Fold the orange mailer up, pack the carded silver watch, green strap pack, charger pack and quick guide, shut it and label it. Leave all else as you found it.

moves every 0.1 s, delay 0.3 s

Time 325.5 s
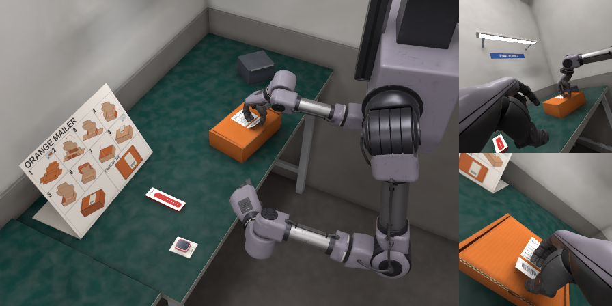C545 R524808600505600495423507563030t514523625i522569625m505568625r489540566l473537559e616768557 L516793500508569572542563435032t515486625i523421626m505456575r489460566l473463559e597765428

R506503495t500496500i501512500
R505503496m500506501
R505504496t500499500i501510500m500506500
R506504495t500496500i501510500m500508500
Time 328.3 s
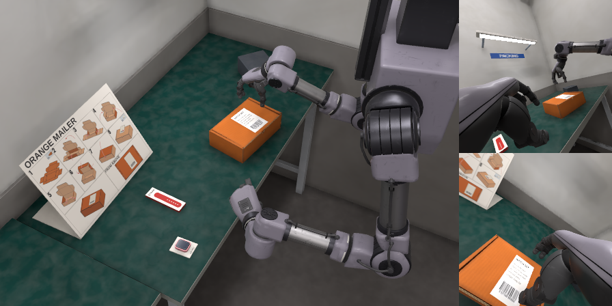C545 R521782602500600499422500563079t515499625i525594626m505594626r489540566l473537559e609768560 L516793500508569572542563435032t515486625i523421626m505456575r489460566l473463559e597765428

R500500500501500500500
hold
R500500499500500500500
hold
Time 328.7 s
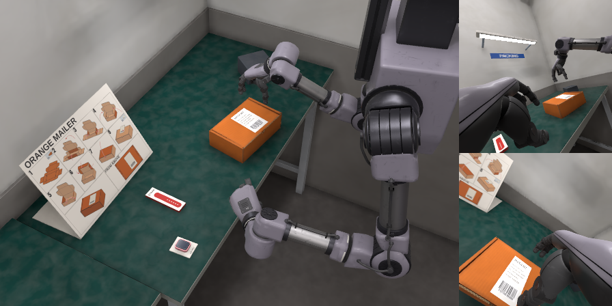C545 R522781602500600500422500563082t515498625i525595626m505596626r489540566l473537559e609768560 L516793500508569572542563435032t515486625i523421626m505456575r489460566l473463559e597765428

hold
hold
hold
hold
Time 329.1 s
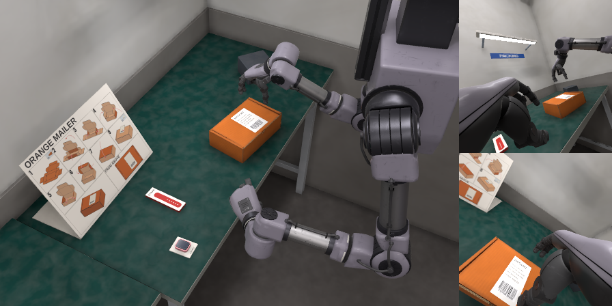C545 R522781602500600500422500563082t515498625i525595626m505596626r489540566l473537559e609768560 L516793500508569572542563435032t515486625i523421626m505456575r489460566l473463559e597765428

hold
hold
hold
hold
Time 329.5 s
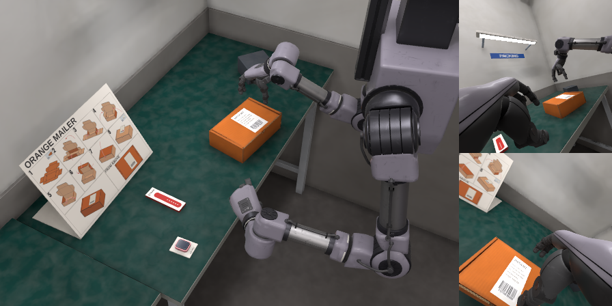C545 R522781602500600500422500563082t515498625i525595626m505596626r489540566l473537559e609768560 L516793500508569572542563435032t515486625i523421626m505456575r489460566l473463559e597765428

done
